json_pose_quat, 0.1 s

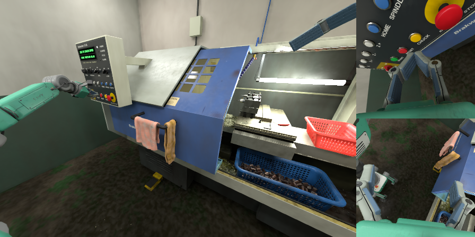R 420 -30 519, -18 74 -65, 95 29 7, 116. L 524 900 331, 85 33 -41, -5 -73 -68, 0. Base. Head 30 22. Camera 123 51 480, 80 46 -38, 50 -87 0
{"right": {"position": [0.420, -0.030, 0.519], "rotation": [0.315, -0.527, -0.741, -0.273], "gripper": 0.116}, "left": {"position": [0.524, 0.900, 0.331], "rotation": [0.312, -0.816, 0.198, -0.444], "gripper": 0.000}, "base": [0.000, 0.000, 0.000], "head": [0.523, 0.383]}

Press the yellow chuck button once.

{"right": {"rotation": [0.315, -0.527, -0.740, -0.274]}, "left": {"position": [0.536, 0.905, 0.322]}}
